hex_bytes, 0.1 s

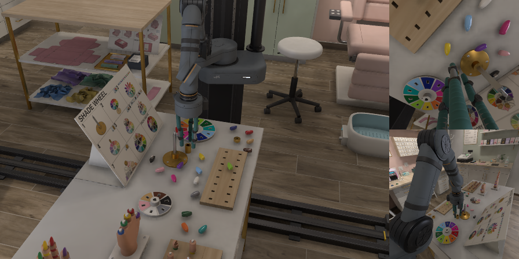R -14 937 1276, 0 100 0, -26 0 -97, 38. Base. Camera 985, 1 57 82, 100 -1 0

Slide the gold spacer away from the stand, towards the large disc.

7FB80583A800800800B4D800800800
